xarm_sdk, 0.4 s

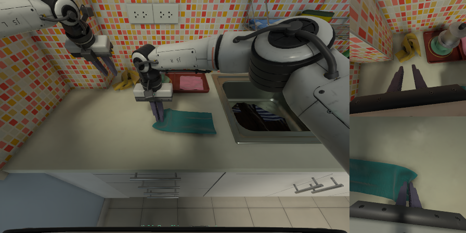R 501 64 13, 0 -6 -100, 7 100 -6, 8. L 663 287 140, 43 2 -90, 5 -100 0, 30. Base. Head 0 49. Camera 148 0 428, 66 0 -75, 0 -100 0
right.set_servo_cartesian([501.4, 64.3, 13.5, -176.5, 0.1, 175.8])
right.set_gripper_position(51)
left.set_servo_cartesian([662.5, 286.9, 139.7, 180.0, -25.3, 3.1])
left.set_gripper_position(198)
base.move(0.0, 0.0, 0.0)
head.move(0.0, 48.6)

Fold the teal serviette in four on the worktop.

right.set_servo_cartesian([501.5, 63.7, 12.6, -176.5, 0.1, 175.7])
right.set_gripper_position(0)
left.set_servo_cartesian([662.7, 287.0, 139.4, 180.0, -25.3, 3.1])
